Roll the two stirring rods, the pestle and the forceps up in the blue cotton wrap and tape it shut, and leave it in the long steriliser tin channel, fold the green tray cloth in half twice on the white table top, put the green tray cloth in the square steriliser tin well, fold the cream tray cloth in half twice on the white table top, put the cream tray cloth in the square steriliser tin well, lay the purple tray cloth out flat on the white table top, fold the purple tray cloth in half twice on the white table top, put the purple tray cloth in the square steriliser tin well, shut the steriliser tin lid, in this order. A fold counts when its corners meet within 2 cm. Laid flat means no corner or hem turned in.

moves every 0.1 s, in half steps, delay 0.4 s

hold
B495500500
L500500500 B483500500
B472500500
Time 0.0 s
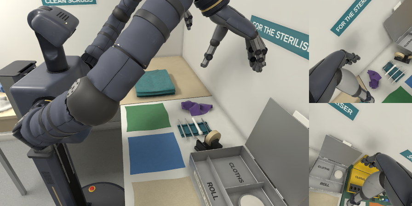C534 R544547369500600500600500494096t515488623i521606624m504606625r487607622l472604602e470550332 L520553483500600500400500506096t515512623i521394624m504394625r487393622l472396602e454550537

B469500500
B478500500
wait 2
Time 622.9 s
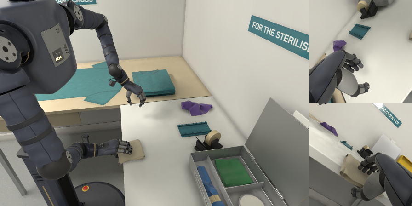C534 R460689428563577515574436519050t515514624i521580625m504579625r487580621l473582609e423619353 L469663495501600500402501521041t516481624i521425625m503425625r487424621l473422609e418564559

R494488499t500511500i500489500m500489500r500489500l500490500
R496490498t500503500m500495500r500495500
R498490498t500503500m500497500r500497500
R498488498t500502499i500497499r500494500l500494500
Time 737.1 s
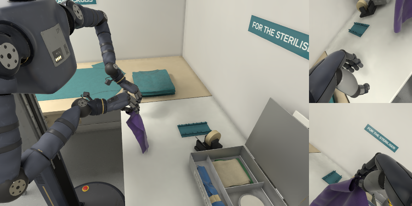C534 R474625430560575528568433532000t515536626i521551626m504550627r488547622l473549610e400617335 L463662498500600500402500522045t515483624i521423625m504424625r488423621l472420609e418560560

R449520491500504500500
R455526491500506500500
R457530492
R463534494500504500500
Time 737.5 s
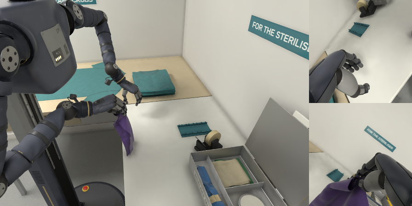C534 R461626428560575528568433531000t515536626i521551626m504550627r488547622l473549610e389615331 L463662498500600500402500522045t515483624i521423625m504424625r488423621l472420609e418560560

R471534495500504500500
R486522497
R496508498
hold
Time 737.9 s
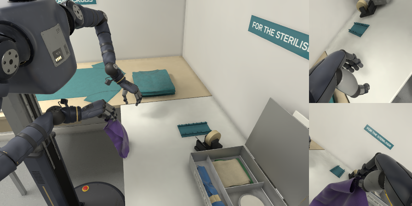C534 R451632426561575526569433529000t515536626i521551626m504550627r488547622l473549610e380612329 L463662498500600500402500521045t515483624i521423625m504424625r488423621l472420609e418560560

hold
hold
hold
R496518500500502500500
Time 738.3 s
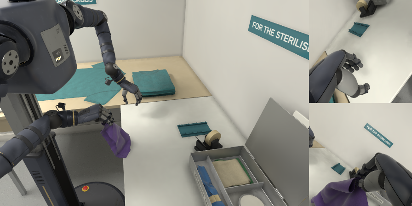C534 R448636426562575525569433528000t515536626i521551626m504550627r488547622l473549610e378611329 L463662498500600500402500521045t515483624i521423625m504424625r488423621l472420609e418560560

R494538499500504500500
R492546499500504500500
R494544499
R496542498500502500500
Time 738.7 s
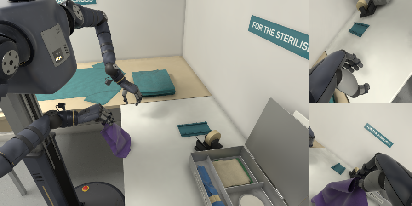C534 R448636426562575525569433528000t515536626i521551626m504550627r488547622l473549610e378611329 L463662498500600500402500521045t515483624i521423625m504424625r488423621l472420609e418560560

R500540500500504500500
R504538502500504500500
R506536501498504500500
R512534503498504502500e514510515
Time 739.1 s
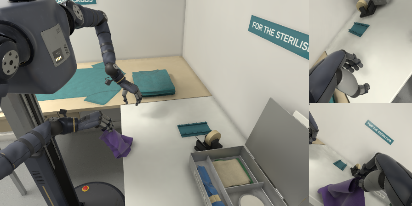C534 R447646426562575523570433526000t515536626i521551626m504550627r488547622l473549610e377612331 L463662498500600500402500521045t515483624i521423625m504424625r488423621l472420609e418560560

R519528504498504504500
R529518505499504506500
R535510506499504508500
R537504508497502508500
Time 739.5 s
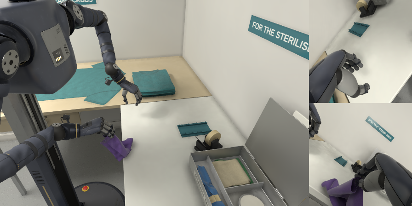C534 R448655426563575521571434524000t515536626i521551626m504550627r488547622l473549610e378614334 L463662498500600500402500521045t515483624i521423625m504424625r488423621l472420609e418560560

R539502506497502508500
R541498508497502510500
R541498508497502510500
R539500508497502510500
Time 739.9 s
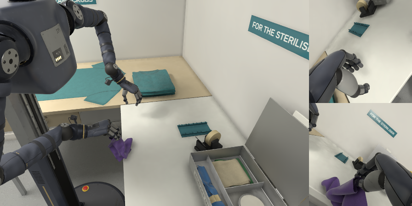C534 R454659427560578518574437523000t515536626i521551626m504550627r488547622l473549610e381616337 L463662498500600500402500522045t515483624i521423625m504424625r488423621l472420609e418560560

R539500506497502508500
R539498506497504508500
R539498508497504508500
R541500508497502508500e534508517
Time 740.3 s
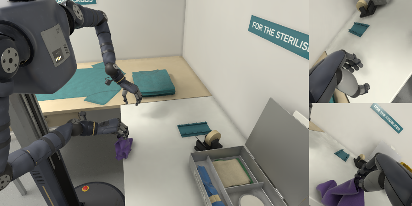C534 R463659429554583516579444523000t515536626i521551626m504550627r488547622l473549610e385618341 L463662498500600500402500521045t515483624i521423625m504424625r488423621l472420609e418560560

R541500506499502508500e538508514
R539498508499502506500e534506517
R539498508499502506500
R539498506499502506500
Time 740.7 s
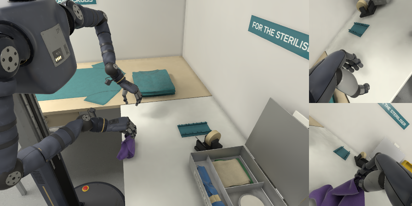C534 R471659430549586513583450523000t515536626i521551626m504550627r488547622l473549610e389620346 L463662498500600500402500521045t515483624i521423625m504424625r488423621l472420609e418560560

R539498508499502506500
R541498508499502506500
R539498506499502506500
R535498504498502504500
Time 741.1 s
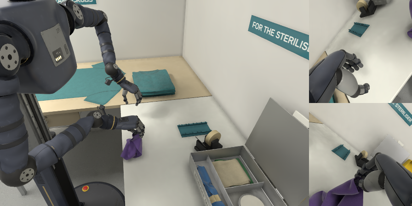C534 R480659432544589511586454522000t514536626i521551626m504550626r488547622l473549610e397622349 L463662498500600500402500521045t515483624i521423625m504424625r488423621l472420609e418560560

R529498505498502504500
R517498504
hold
hold
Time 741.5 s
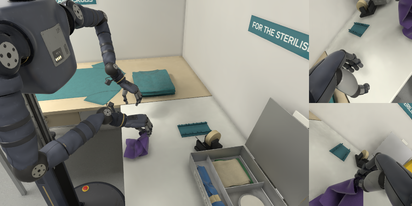C534 R489659433541591509588458521000t514536626i521551626m504549626r488547622l473549610e404622354 L463662498500600500402500521045t515483624i521423625m504424625r488423621l472420609e418560560

hold
hold
hold
hold
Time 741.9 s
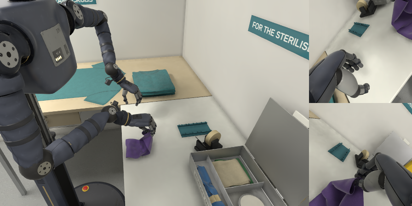C534 R492659434539592508589460521000t514536626i521551626m504549626r488547622l473549610e407623356 L463662498500600500402500521045t515483624i521423625m504424625r488423621l472420609e418560560

hold
hold
hold
hold
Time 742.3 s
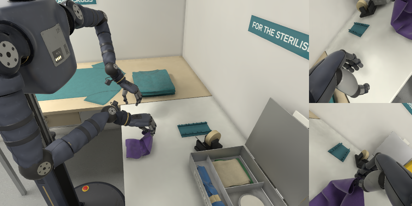C534 R492659434539592509589460521000t514536626i521551626m504549626r488547622l473549610e407623356 L463662498500600500402500522045t515483624i521423625m504424625r488423621l472420609e418560560

hold
hold
hold
hold
R510500501
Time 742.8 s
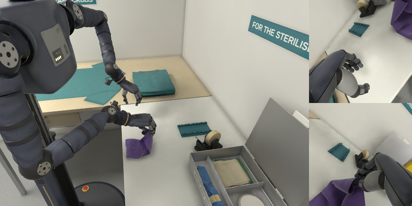C534 R492659434539592509589460521000t514536626i521551626m504549626r488547622l473549610e407623356 L463662498500600500402500521045t515483624i521423625m504424625r488423621l472420609e418560560

R522502504500500502500
R529502505498500504500
R531502505499500506500e535496508
R531502505499500506500
R531502505498500504500
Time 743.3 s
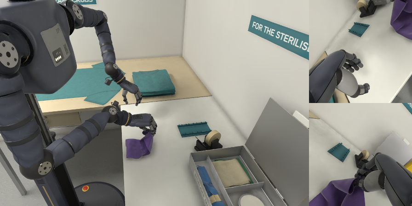C534 R493659434539592508589460521000t514536626i521551626m504549626r488547622l473549610e408623356 L463662498500600500402500521045t515483624i521423625m504424625r488423621l472420609e418560560

R531502505500500504500
R531502505500500504500
R531500505
R531500507
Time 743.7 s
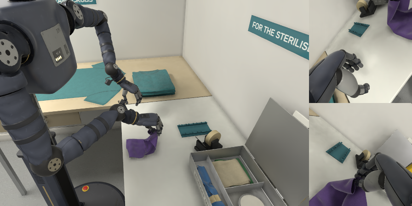C534 R500660435535593507591464521000t514536626i521551626m504549626r488547622l473549610e415622358 L463662498500600500402500521045t515483624i521423625m504424625r488423621l472420609e418560560

R529502507
R529502505
R526500503
R522500504
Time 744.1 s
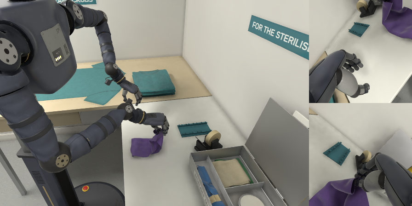C534 R507660436533594508592466521000t514536626i521551626m504549626r488547622l473549610e420621361 L463662498500600500402500521045t515483624i521423625m504424625r488423621l472420609e418560560

hold
R502500500
hold
hold
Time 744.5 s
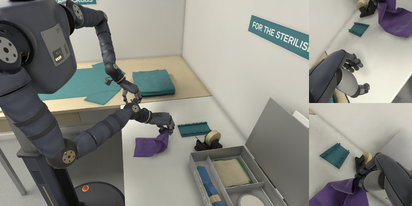C534 R513660437533594508592466521000t514536626i521551626m504549626r488547622l473549610e425620364 L463662498500600500402500521045t515483624i521423625m504424625r488423621l472420609e418560560

hold
hold
R490498497500504498500
R477494492500506496500
R467492493501508494500e471508491
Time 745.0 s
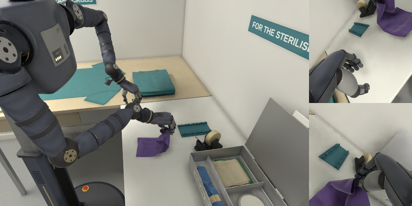C534 R514660437533594508592466521000t514536626i521551626m504549626r488547622l473549610e426620364 L463662498500600500402500522045t515483624i521423625m504424625r488423621l472420609e418560560

R463492494501508492500
R465496494501508490500
R465500496501508490500
R466502498501508490500
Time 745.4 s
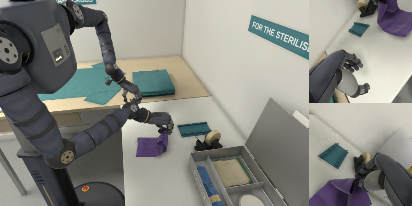C534 R511659436535593507591464518000t514536626i521551626m504549626r488547622l473549610e423620364 L463662498500600500402500522045t515483624i521423625m504424625r488423621l472420609e418560560

R464504500501508490500
R464508500503508490500
R464510498503506488500
R466514498501506488500
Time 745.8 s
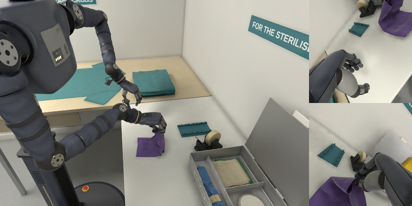C534 R503659435543590505590457512000t514536626i521551626m504549626r488547622l473549610e415622363 L463662498500600500402500522045t515483624i521423625m504424625r488423621l472420609e418560560

R470516497499506490500
R472518499499506490500
R474518499501506492500
R476518496501506492500
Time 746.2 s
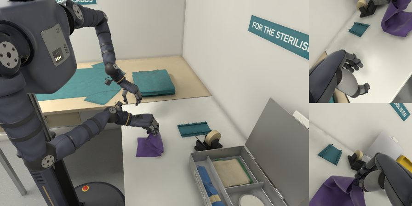C534 R495660435551586504586449507000t514536626i521551626m504549626r488547622l473549610e406623364 L463662498500600500402500521045t515483624i521423625m504424625r488423621l472420609e418560560

R480514498501504492500
R488508499
hold
hold
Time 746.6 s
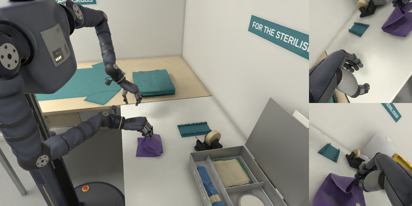C534 R489664435557582501582443503000t514536626i521551626m504549626r488547622l473549610e401624365 L463662498500600500402500521045t515483624i521423625m504424625r488423621l472420609e418560560

hold
hold
hold
hold
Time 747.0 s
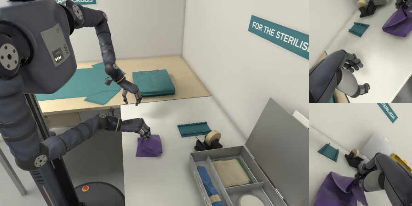C534 R487665434559581501581441502000t514536626i521551626m504550627r488547622l473549610e399624365 L463662498500600500402500521045t515483624i521423625m504424625r488423621l472420609e418560560

hold
R492508499500502498500
R484516498500502496500
R480520498500502496500
R482522498499502494500
R484522498499502494500
R486522497501500494500
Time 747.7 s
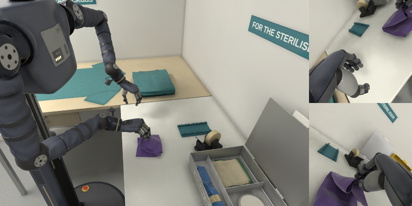C534 R487666434559581500581441501000t514536626i521551626m504550627r488547622l473549610e399624365 L463662498500600500402500521045t515483624i521423625m504424625r488423621l472420609e418560560

R488520499501500494500
R490518499499500494500
R494510501
hold
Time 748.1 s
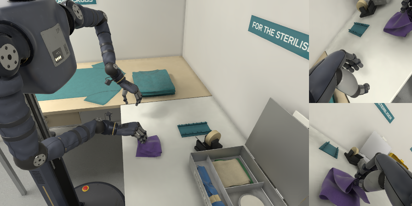C534 R483671434563578499578437500000t514536626i521551626m504550627r488547622l473549610e397624366 L463662498500600500402500521045t515483624i521423625m504424625r488423621l472420609e418560560

hold
hold
R496504502
R490508505500502500500
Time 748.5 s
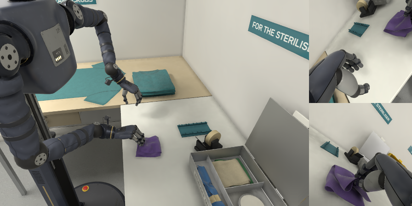C534 R481674434566576499576434500000t514536626i521551626m504550627r488547622l473549610e398624366 L463662498500600500402500521045t515483624i521423625m504424625r488423621l472420609e418560560

R489510507
R489510509500502500500
R491512507
R492512505
R494512503
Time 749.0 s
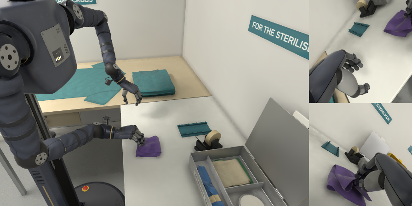C534 R480675434566576499576434500000t514536626i521551626m504550627r488547622l473549610e397624367 L463662498500600500402500521045t515483624i521423625m504424625r488423621l472420609e418560560

R496510502
hold
hold
R500500500
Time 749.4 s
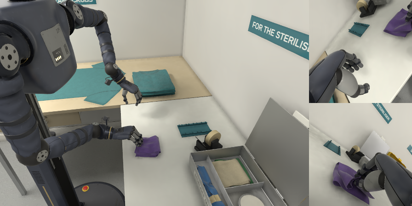C534 R478677436566575499575434499000t514536626i521551626m504550627r488547622l473549610e397624370 L463662498500600500402500521045t515483624i521423625m504424625r488423621l472420609e418560560

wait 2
R502498500504500500500
R504494500506500499500
R504492498506500501500
R504492498508500501500
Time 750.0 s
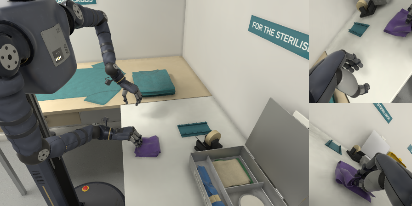C534 R477679436566576499576434499000t514536626i521551626m504550627r488547622l473549610e397624370 L463662498500600500402500521045t515483624i521423625m504424625r488423621l472420609e418560560

R504492500508500499500
R506492499508500499500
R506492499506500499500
R506492499506500499500
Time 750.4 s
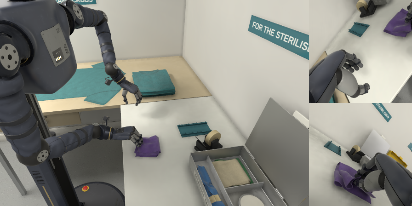C534 R478678436565576502576435497000t514536626i521551626m504550627r488547622l473549610e397624369 L463662498500600500402500521045t515483624i521423625m504424625r488423621l472420609e418560560

R504492500508500499500
R504494500508500501500
R504496502508500501500
R504498502508500499500
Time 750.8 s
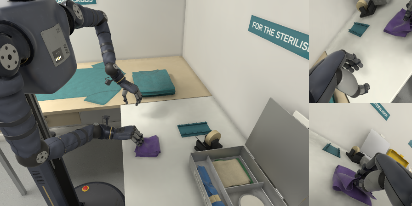C534 R479676437566575506575435493000t514536626i521551626m504550627r488547622l473549610e398624368 L463662498500600500402500521045t515483624i521423625m504424625r488423621l472420609e418560560

R502500502506500499500
R502500504506500501500
R502500504508500501500
R502500504508500499500
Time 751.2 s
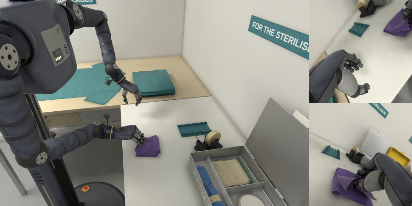C534 R480675437565575511576436489000t514536626i521551626m504550627r488547622l473549610e398624367 L463662498500600500402500521045t515483624i521423625m504424625r488423621l472420609e418560560

R502500504508500499500
R502500504508500499500
R502500502506500501500
R502500502506500501500
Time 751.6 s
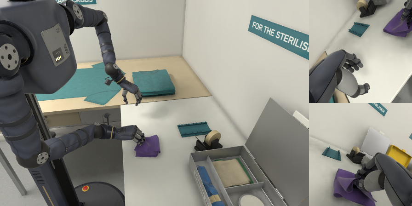C534 R481675438565574515576436485000t514536626i521551626m504550627r488547622l473549610e398624367 L463662498500600500402500521045t515483624i521423625m504424625r488423621l472420609e418560560

R502500502
hold
hold
hold
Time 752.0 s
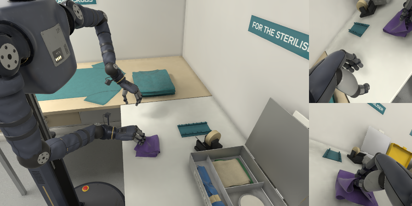C534 R482675439565573519576437482000t514536626i521551626m504550627r488547622l473549610e399624367 L463662498500600500402500521045t515483624i521423625m504424625r488423621l472420609e418560560

hold
R498506500
R498514500
R498514502
R498510500498500500500
R498506498496500500500
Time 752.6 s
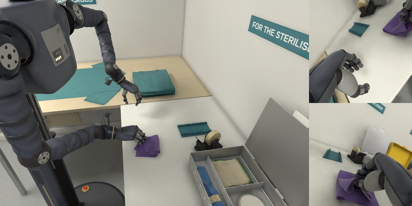C534 R482675439565573519576437481000t514536626i521551626m504550627r488547622l473549610e399624367 L463662498500600500402500521045t515483624i521423625m504424625r488423621l472420609e418560560

R500504498494500499500
R500500498494500499500
R500500498496500500500
R498500496496502500500
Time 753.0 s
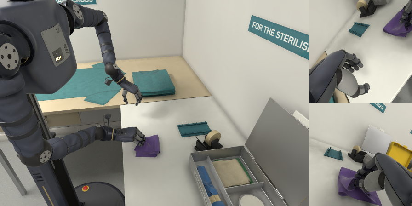C534 R481678439565573519576437482000t514536626i521551626m504550627r488547622l473549610e400624368 L463662498500600500402500521045t515483624i521423625m504424625r488423621l472420609e418560560

R498500496494500501500
R498500498494500501500
R500500498496500500500
R500500498496500498500
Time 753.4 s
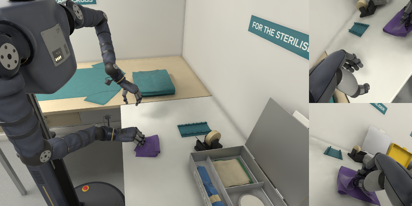C534 R481678439565574516576437484000t514536626i521551626m504550627r488547622l473549610e400624369 L463662498500600500402500521045t515483624i521423625m504424625r488423621l472420609e418560560

R500500498494500499500
R498500498494500501500
R498500498496500500500
R498502498496500500500
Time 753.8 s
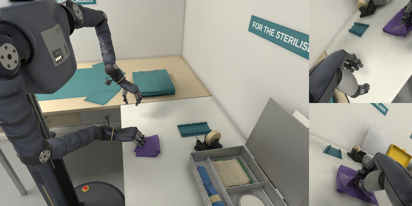C534 R481678438565575513576436487000t514536626i521551626m504550627r488547622l473549610e399624369 L463662498500600500402500521045t515483624i521423625m504424625r488423621l472420609e418560560

R498502498496500500500
R500500498496500500500
R500500498494500499500
R498500498494500499500
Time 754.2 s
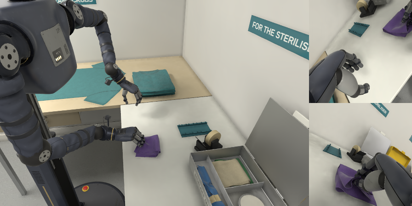C534 R481678437565575510576435489000t514536626i521551626m504550627r488547622l473549610e399624369 L463662498500600500402500521045t515483624i521423625m504424625r488423621l472420609e418560560

R498500498496500500500
R498500498496500500500
R498500496494500501500
hold
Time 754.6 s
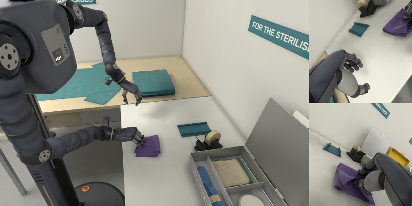C534 R480678437566575507575435492000t514536626i521551626m504550627r488547622l473549610e399624369 L463662498500600500402500521045t515483624i521423625m504424625r488423621l472420609e418560560

R500502498496500498500
R498502498494500499500
R498500498494500501500
R498500498496500500500
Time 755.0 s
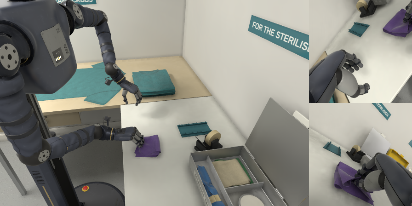C534 R480678436565576504576435494000t514536626i521551626m504550627r488547622l473549610e398624370 L463662498500600500402500521045t515483624i521423625m504424625r488423621l472420609e418560560

R498502498496500500500
R496502498496500500500
R498500498496500500500
R498500498494500499500
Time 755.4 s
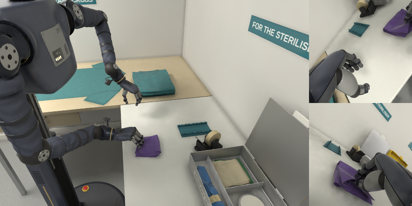C534 R479679436565576501576435497000t514536626i521551626m504550627r488547622l473549610e398624370 L463662498500600500402500521045t515483624i521423625m504424625r488423621l472420609e418560560

R498502498494500499500
R496502498496500500500
R498502498496500500500
hold
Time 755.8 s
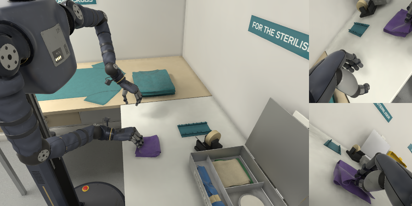C534 R479679435565576499576435499000t514536626i521551626m504550627r488547622l473549610e398624370 L463662498500600500402500522045t515483624i521423625m504424625r488423621l472420609e418560560

hold
hold
hold
Rt502512496i500493498m500497498r500501500l499501500
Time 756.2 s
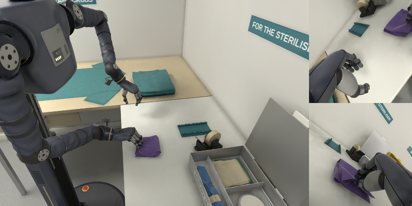C534 R478679435566575496576434501000t514536626i521551626m504550627r488547622l473549610e398624370 L463662498500600500402500521045t515483624i521423625m504424625r488423621l472420609e418560560

Rt501505498i500501500m500504499r499508500l498506500
Rt501497499i500509500m500511499r500512500l499514500
Rt501494499i499513500m500511499r500514500l500515500
Ri500514500m500511500r500510500
Ri500507499m500505500r500506500
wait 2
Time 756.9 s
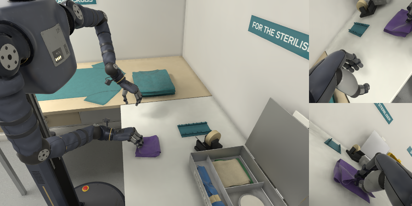C534 R478679435566575496575434501001t514537625i521552626m504554625r487553622l471555610e398624370 L463662498500600500402500521045t515483624i521423625m504424625r488423621l472420609e418560560

hold
hold
hold
hold
R492498499
